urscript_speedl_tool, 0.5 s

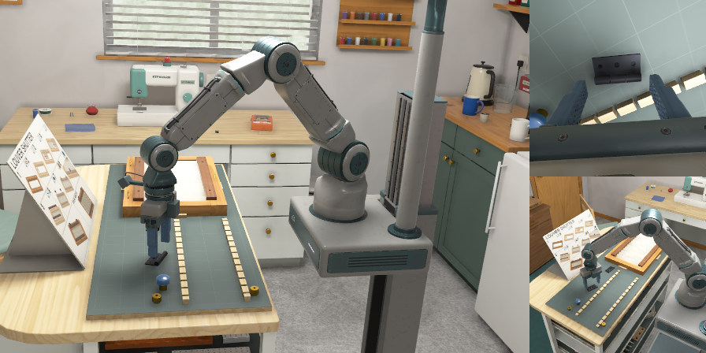R -212 654 1330, 0 100 0, 21 0 98, 70. Base. Camera 708, 2 33 94, 100 -6 0

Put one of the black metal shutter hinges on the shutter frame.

speedl(in_tool([0.000, -0.001, 0.059, 0.00, 0.00, 0.00]), a=5)
rq_move(92)
set_base([0.000, 0.000, 0.000])
